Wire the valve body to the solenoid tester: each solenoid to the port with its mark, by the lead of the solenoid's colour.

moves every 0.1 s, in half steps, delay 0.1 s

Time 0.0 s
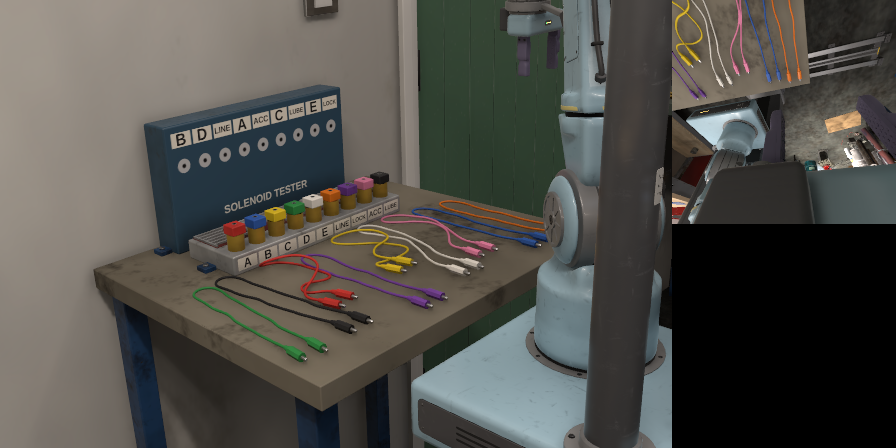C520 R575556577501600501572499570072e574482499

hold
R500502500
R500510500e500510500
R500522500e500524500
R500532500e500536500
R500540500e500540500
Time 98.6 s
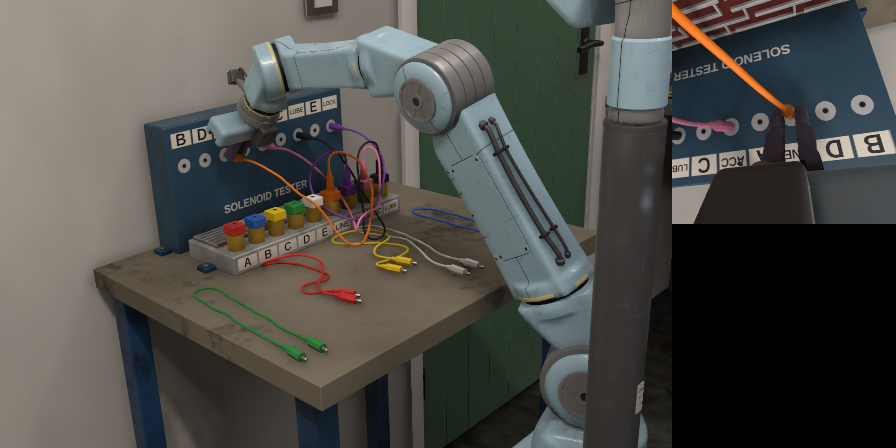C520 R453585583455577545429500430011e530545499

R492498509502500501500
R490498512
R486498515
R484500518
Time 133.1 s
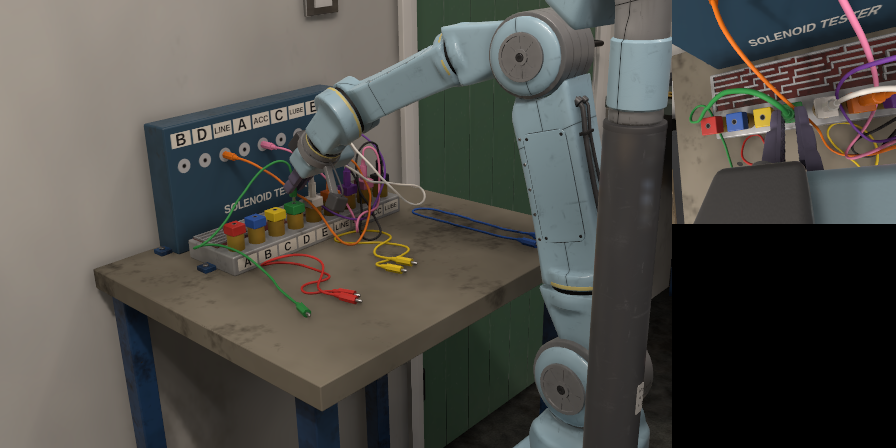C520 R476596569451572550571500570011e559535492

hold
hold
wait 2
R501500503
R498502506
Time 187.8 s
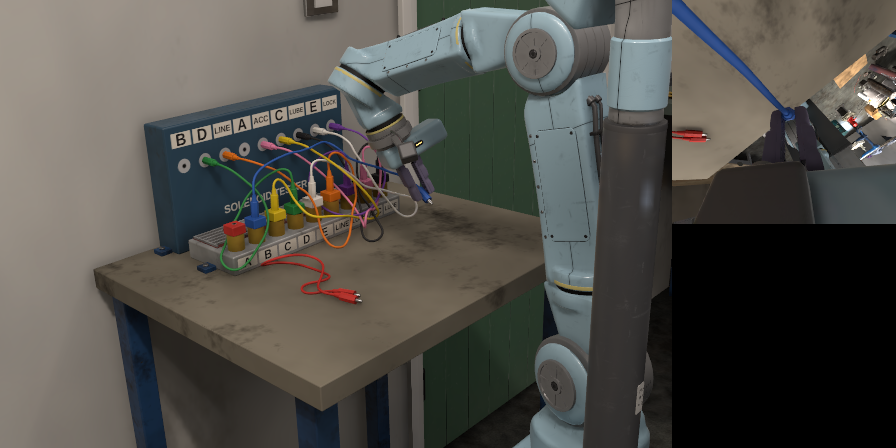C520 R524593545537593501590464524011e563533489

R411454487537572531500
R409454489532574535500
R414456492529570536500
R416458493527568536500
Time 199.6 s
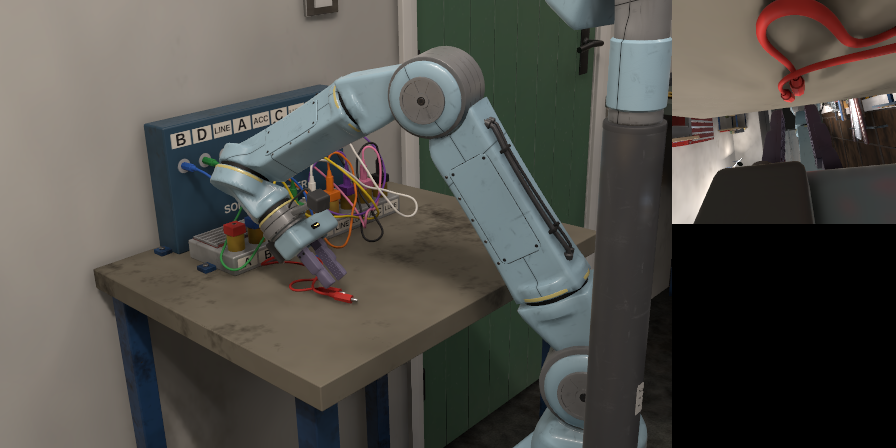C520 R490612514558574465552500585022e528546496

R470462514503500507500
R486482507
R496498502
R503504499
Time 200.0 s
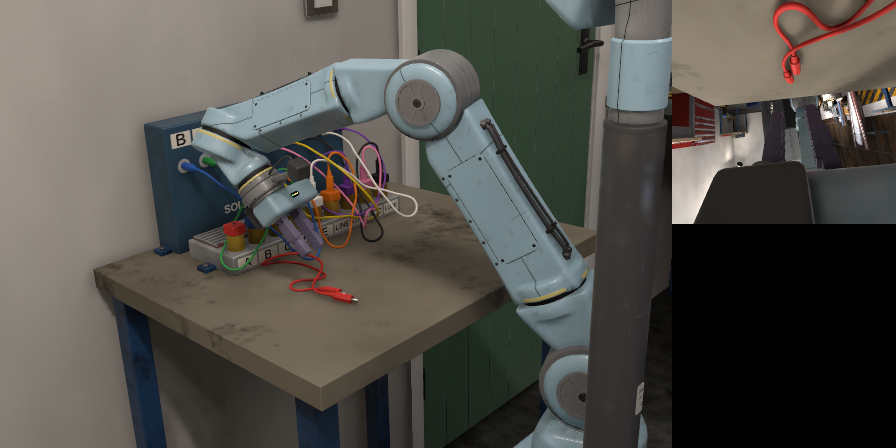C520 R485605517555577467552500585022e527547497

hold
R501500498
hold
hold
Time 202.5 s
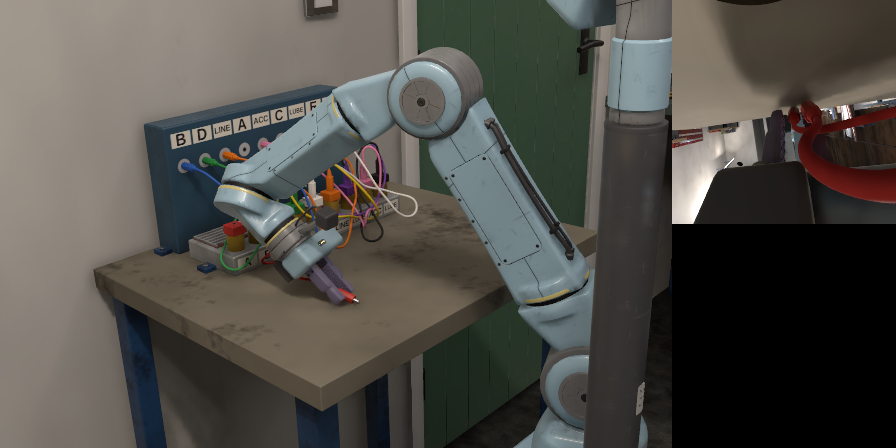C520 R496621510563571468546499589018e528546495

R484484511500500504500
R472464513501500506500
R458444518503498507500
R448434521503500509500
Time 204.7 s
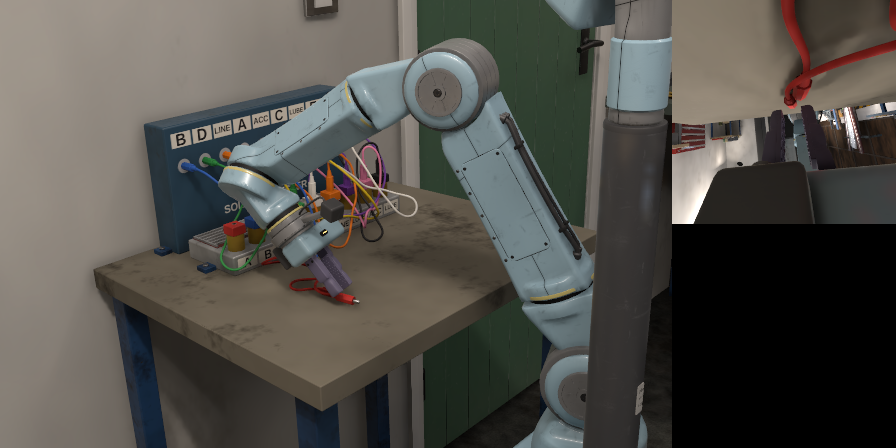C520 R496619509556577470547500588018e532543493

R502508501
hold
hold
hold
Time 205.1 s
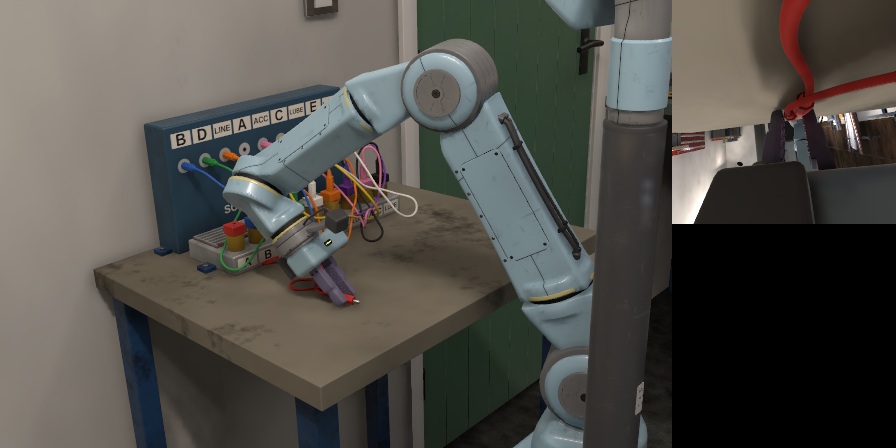C520 R497621509556577470547500588018e532543493

R500500500500500500482
hold
hold
hold
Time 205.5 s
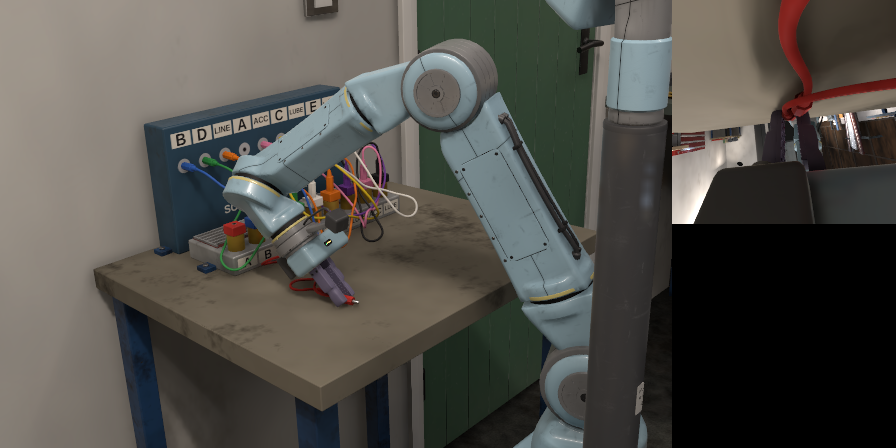C520 R497621509556577470547500588012e532543493

hold
hold
R500498500
R500494500
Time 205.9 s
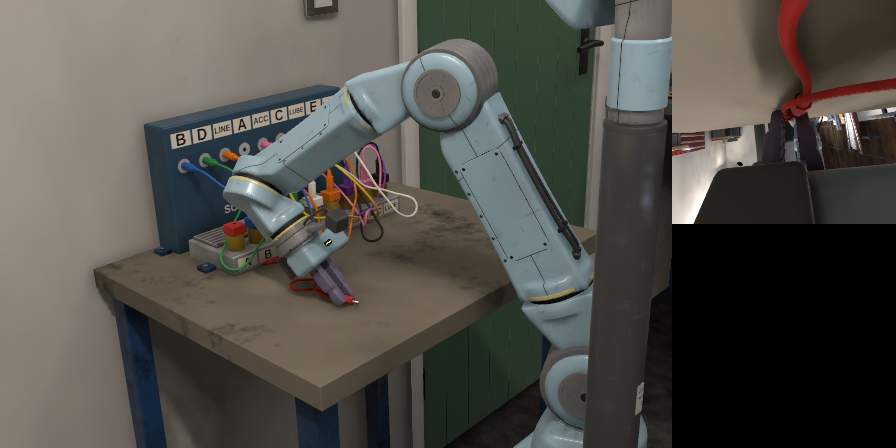C520 R497621509556577470547500588011e532543493

R500482500502502501500
R497468498505504503500
R488454497515514507500
R477448495528528511500
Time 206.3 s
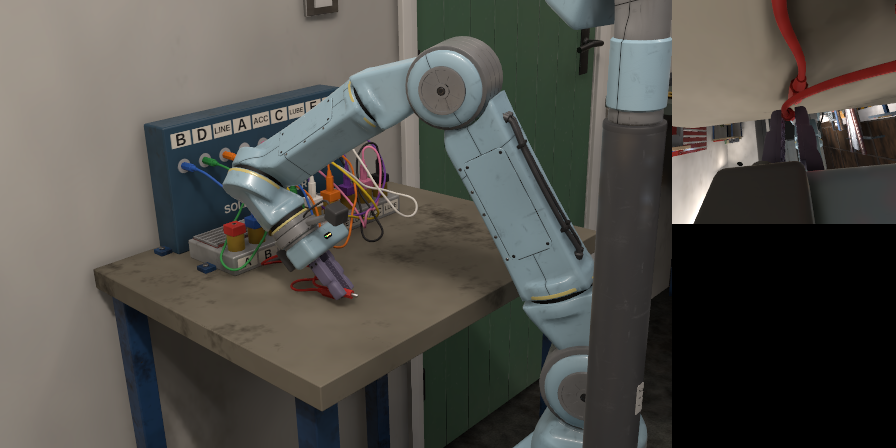C520 R496616509554579471550498587011e536541491

R468450491541542517500
R460458491549550520500
R453460491551556524500
R448460492549558527500
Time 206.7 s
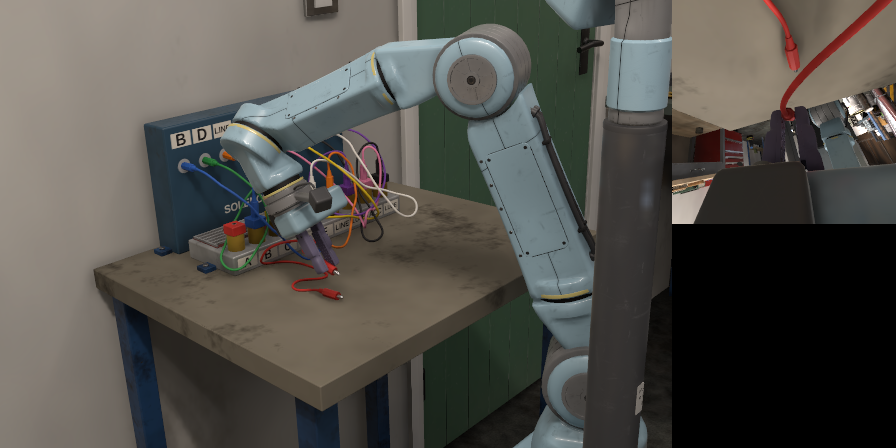C520 R488606508535592484576482562011e544537484

R445460493544560531500
R439458494538564534500
R437456498533566538500
R432454509532566542500
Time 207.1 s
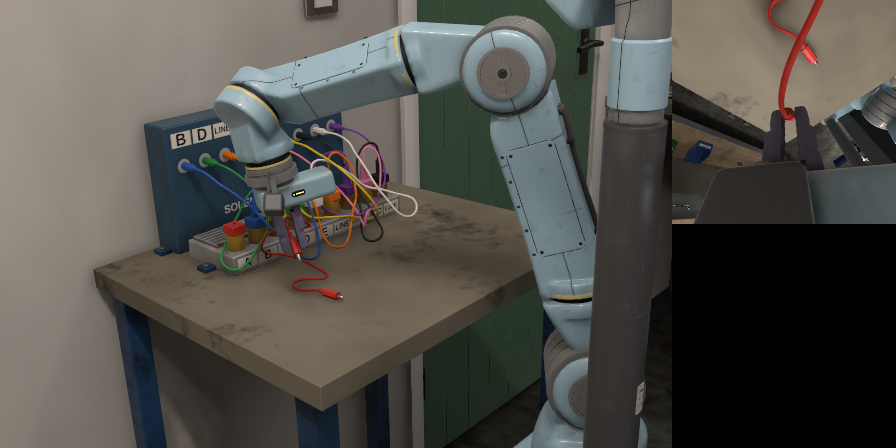C520 R476597506510599504598490516011e548535479

R433452519530564546500
R433450540527560551500
R437446569527550558500
R444450590532526554500
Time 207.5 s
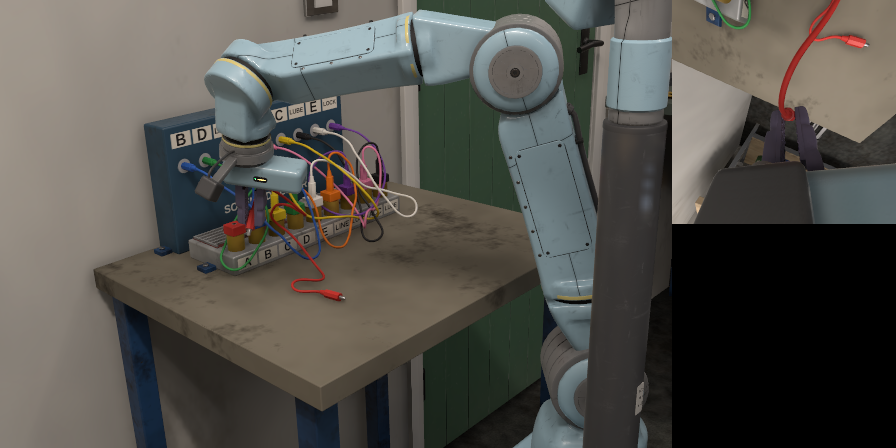C520 R460584515478592531590532470011e550535478

R456462600537494538500
R469478599545462515500
R482494593551440495500
R491508577555428478500
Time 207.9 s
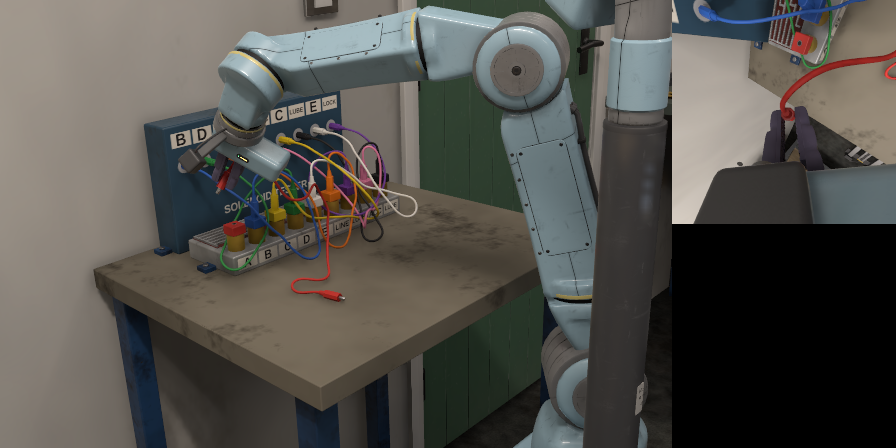C520 R453578536455575549587550504011e551535480

R497522560553426465500
R502532544550430459500
R504536531543440459500
R505534522532456468500
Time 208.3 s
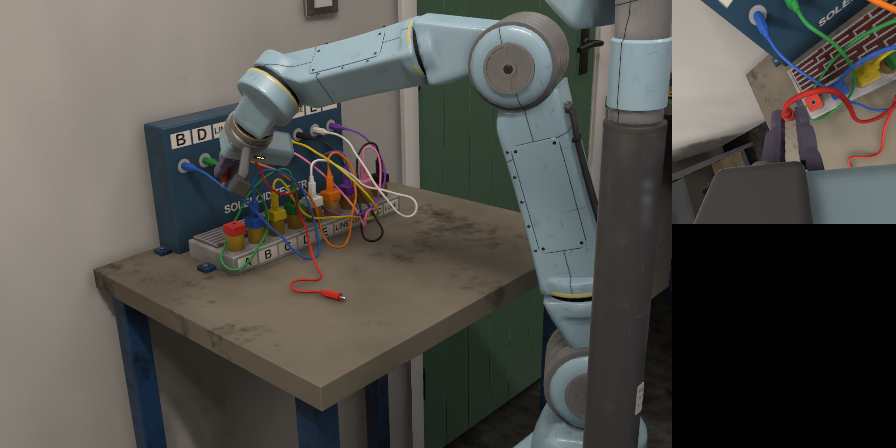C520 R453583545450570551581518555011e550535484

R501530513519474481500
R503522507511486490500
R501512503
R500504500
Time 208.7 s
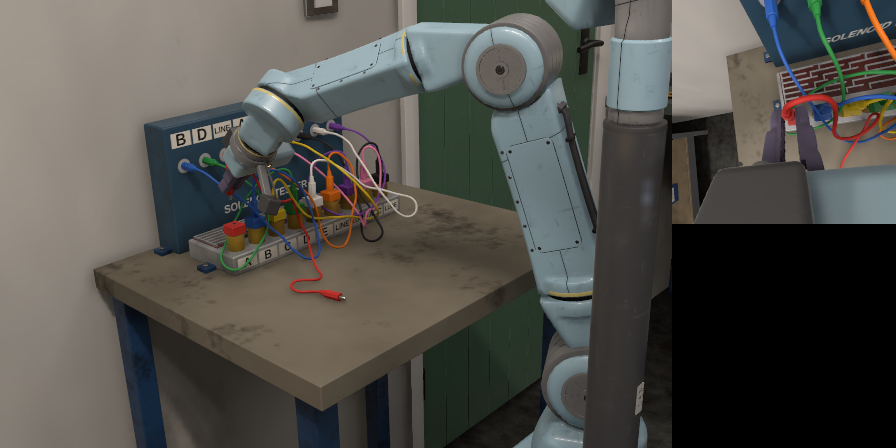C520 R453589547450570551571500570011e549536485

hold
hold
R502502501
R502510501
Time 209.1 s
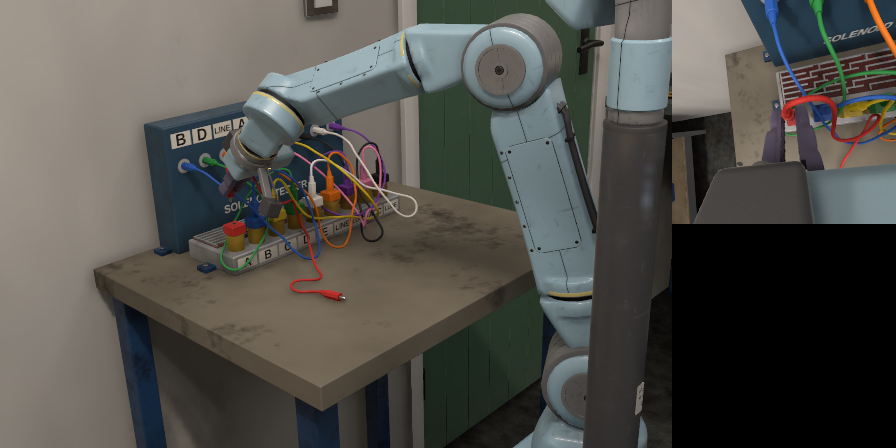C520 R453589547450570551571500570011e549536485

R502520501
R500528500
R500532500
R500528500
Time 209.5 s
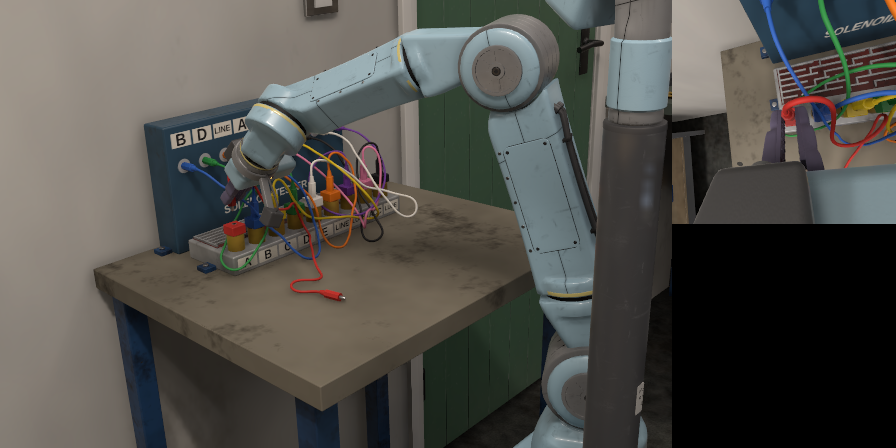C520 R453595547450570551572500570011e548536485

R500522500
R500516500
R500512500
R500512500
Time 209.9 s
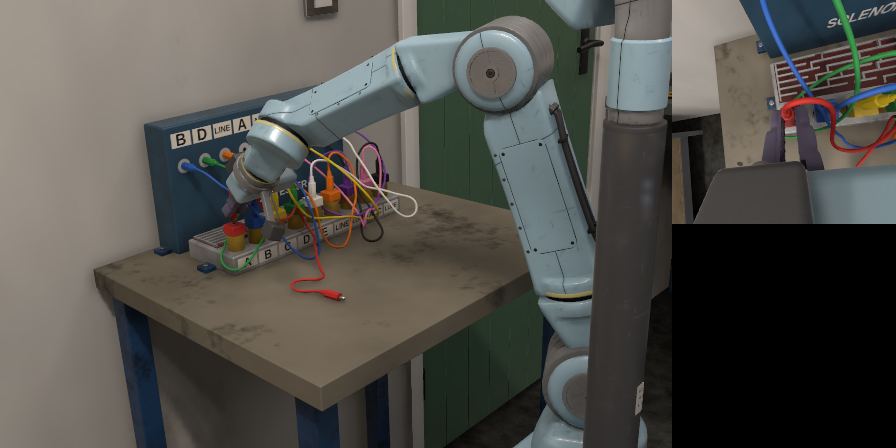C520 R453598547450570551571500570011e547536485

R500516500
R500522500
R500526500
R500526500
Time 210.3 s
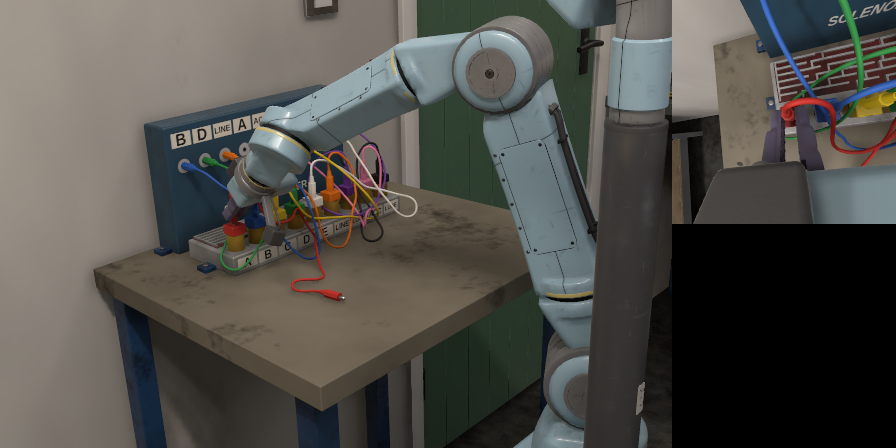C520 R453600547449568552571500570011e546536485

R499526502
R500514500
R500508500
R500504500
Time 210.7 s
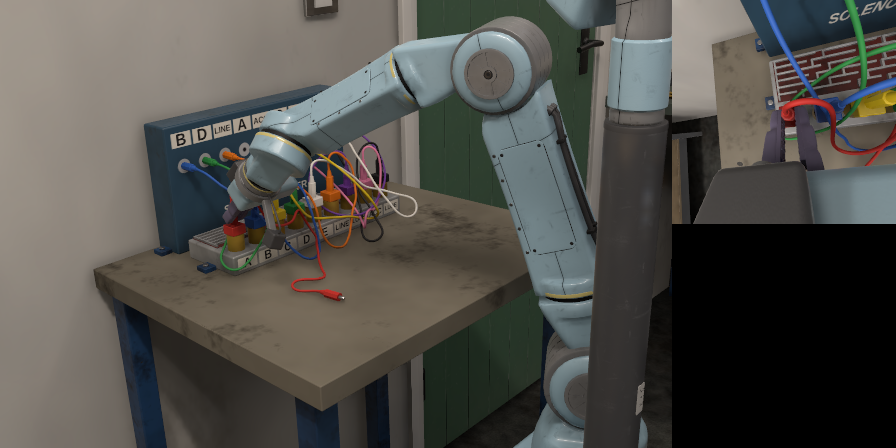C520 R453601547449569552571500570011e546537485

R500500500
hold
hold
R500500500498500499510
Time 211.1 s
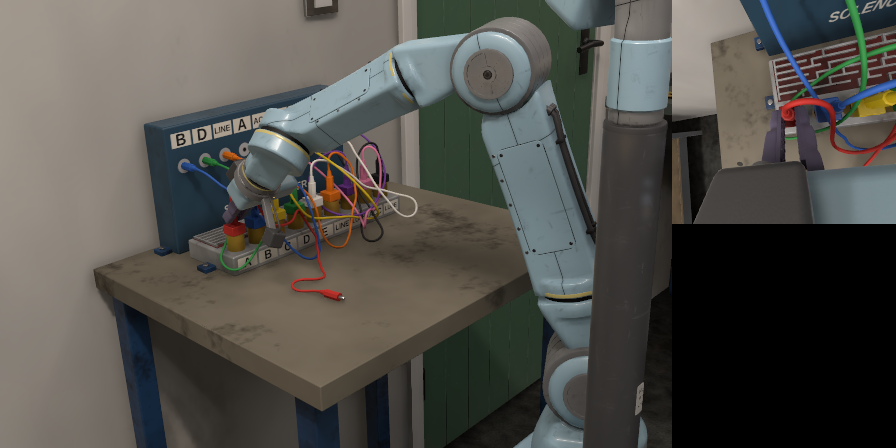C520 R453601547450570551571500570011e546537485

hold
hold
hold
hold
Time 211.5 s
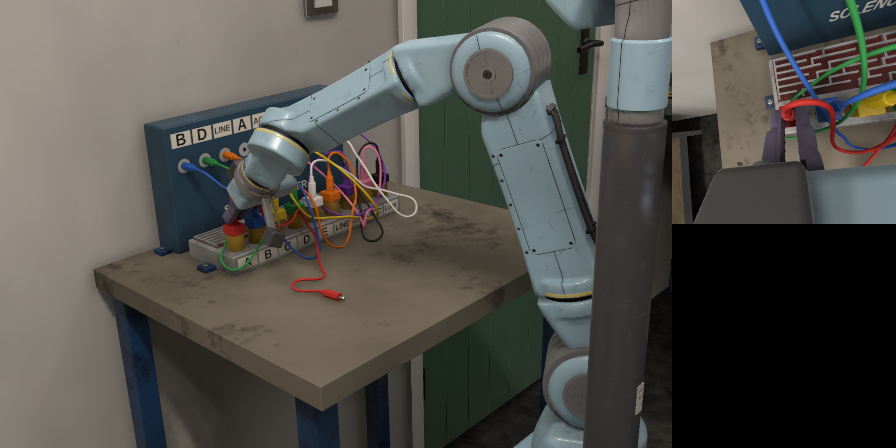C520 R453601547450570551571500570011e546537485

hold
hold
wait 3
R500498500
R502496497
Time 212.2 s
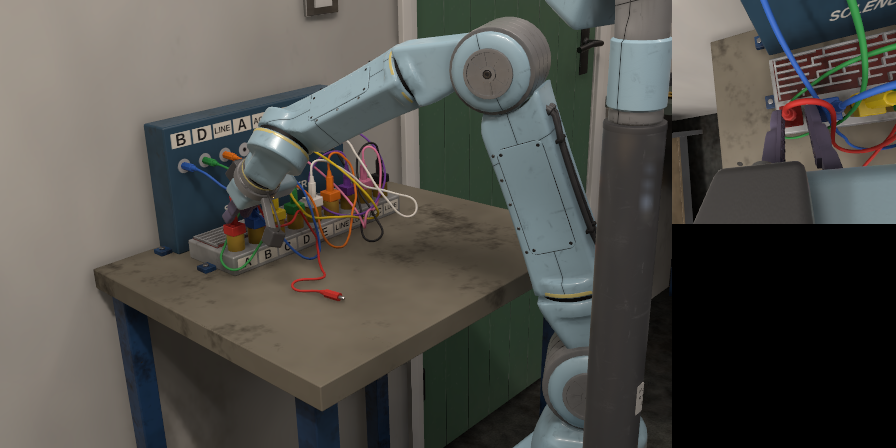C520 R453601547450570551571500570022e546537485

R510486488
R520474477498500496500
R533468464490500486500
R542472458481498474500
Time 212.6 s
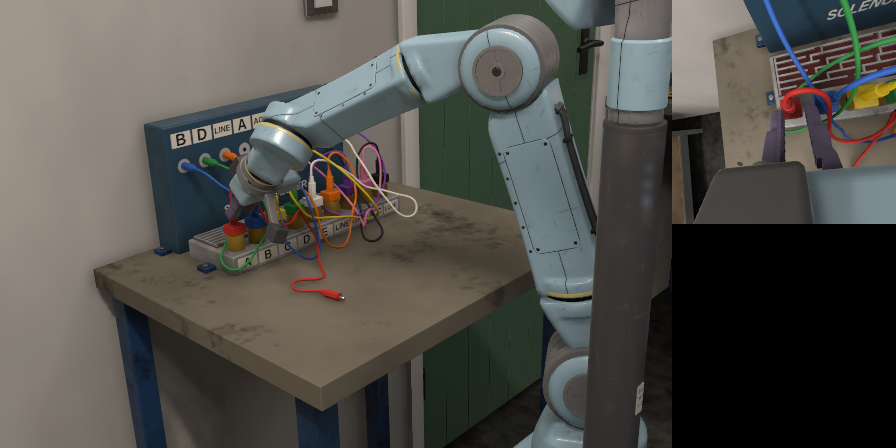C520 R456597544452572550572500570022e551535483

R541490462472498463500
R536506466463496454500
R535516468458496451500
R534516470458496451500
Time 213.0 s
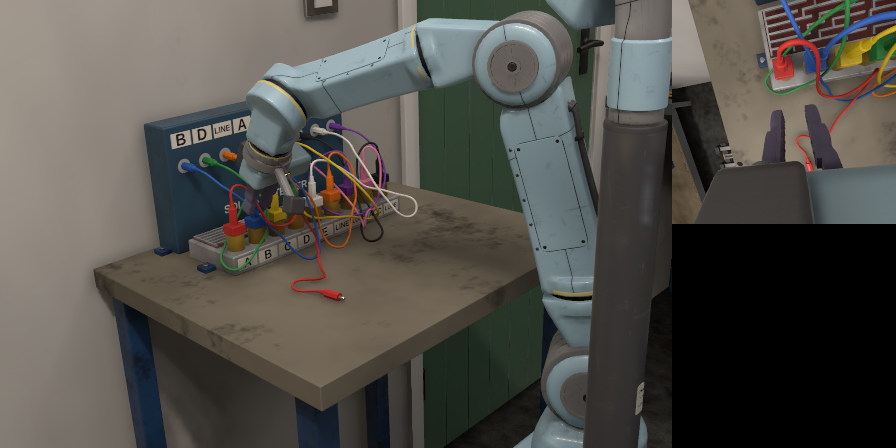C520 R466595535478594527569496572022e549536485

R533518471456496450500
R532520473456496450500
R533520471456496450500
R533518471455496452500
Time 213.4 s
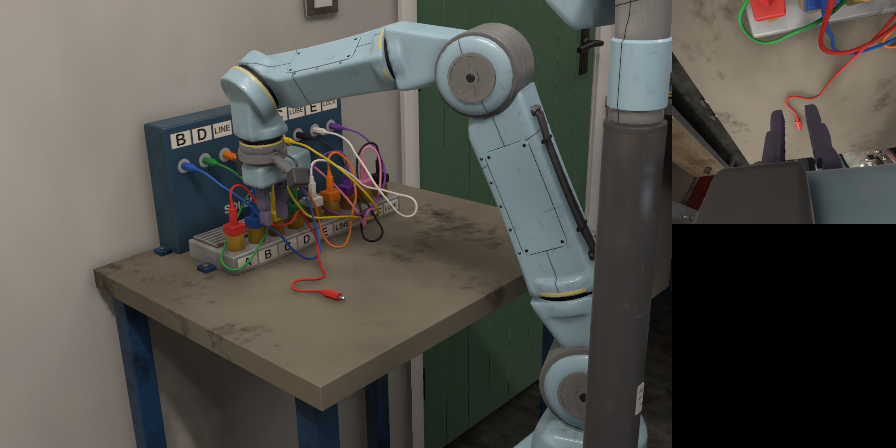C520 R472599530508600499566495575022e537541492

R533518474455496452500
R535522472455496452500
R533522471457498456500
R525520480470498469500e469522518
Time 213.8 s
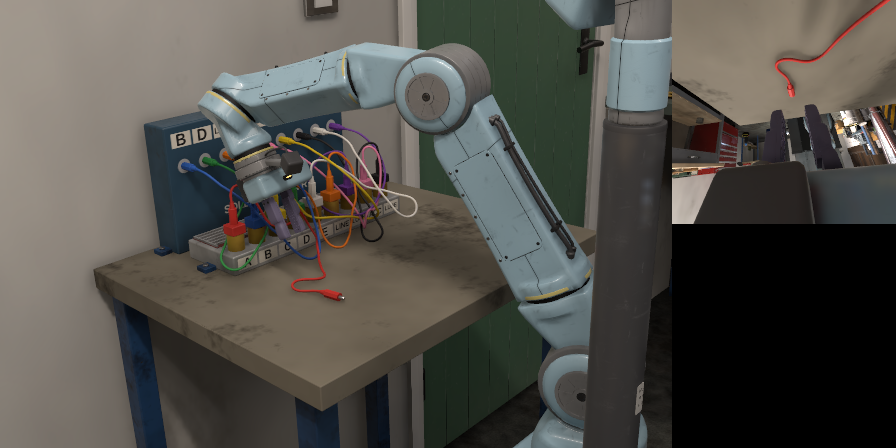C520 R480603522544583466563499578022e527547500

R516516489485500483500
R508508491494500494500
R504504498
hold
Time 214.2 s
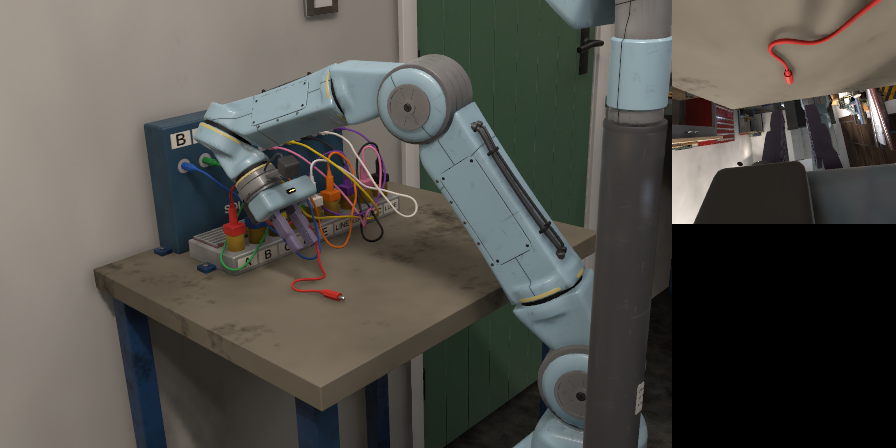C520 R482605521550577460563500578022e525548501

hold
R500502500
hold
hold
